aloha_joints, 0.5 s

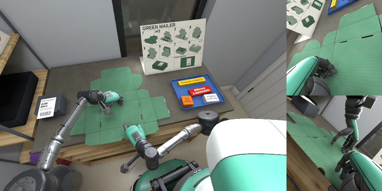R joints 57 2 -88 110 -9 -99 79, 386 160 4, 34 6 -94, 92 16 35, 20, tips 18 22 107, 17 71 108, 6 44 75, -10 40 66, -21 39 60. L joints 95 53 -95 87 108 -55 -39, 557 189 21, -4 8 -100, -40 91 9, 58, tips 15 -10 124, 21 -82 125, 4 -83 125, -12 -85 122, -27 -87 110. Torso joints 220. Base. Camera 175 176 679, 51 -21 -84, -38 -93 1
[1.662, 0.921, -1.663, 1.524, 1.887, -0.968, -0.676, 0.60, 0.015, -0.010, 0.124, 0.021, -0.082, 0.125, 0.004, -0.083, 0.125, -0.012, -0.085, 0.122, -0.027, -0.087, 0.110, 0.991, 0.039, -1.528, 1.926, -0.148, -1.736, 1.387, 0.21, 0.018, 0.022, 0.107, 0.017, 0.071, 0.108, 0.006, 0.044, 0.075, -0.010, 0.040, 0.066, -0.021, 0.039, 0.060, 0.220, 0.000, 0.000, 0.000]

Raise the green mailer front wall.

[1.657, 0.908, -1.672, 1.509, 1.877, -0.971, -0.675, 0.62, 0.015, -0.010, 0.124, 0.021, -0.086, 0.125, 0.004, -0.084, 0.125, -0.012, -0.085, 0.122, -0.027, -0.086, 0.110, 1.047, -0.004, -1.299, 1.892, 0.099, -1.790, 1.214, 0.20, 0.016, 0.023, 0.106, 0.017, 0.071, 0.108, 0.006, 0.044, 0.075, -0.010, 0.040, 0.067, -0.022, 0.039, 0.059, 0.220, 0.000, 0.000, 0.000]
